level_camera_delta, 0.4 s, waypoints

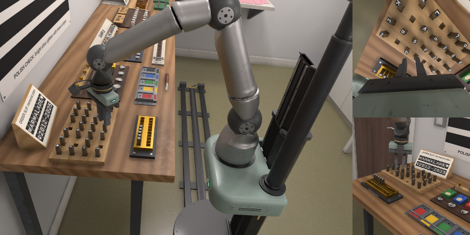R -173 602 746, 1 100 0, -69 0 72, 23. Base. Camera 687, 7 60 79, 99 -11 0

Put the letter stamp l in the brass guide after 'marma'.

R415502484500561501500 B500499500
